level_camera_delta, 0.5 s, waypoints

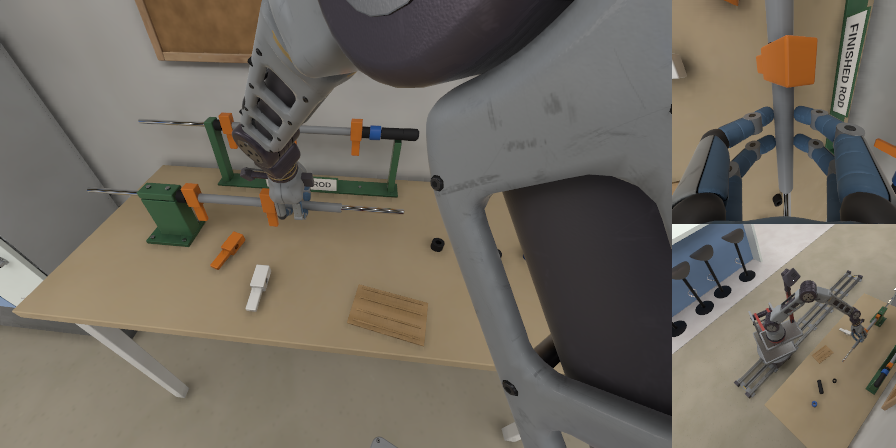R -91 422 506, 6 90 43, 10 -43 90, 20, tips 19 -17 145, 18 18 146, -18 18 146, -18 -17 145. Base. Head 30 44. Camera 561, 0 69 72, 100 0 0

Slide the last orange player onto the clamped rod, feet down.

R496490496500499500502t500499500i500501500m500502499r500499500 B500500500
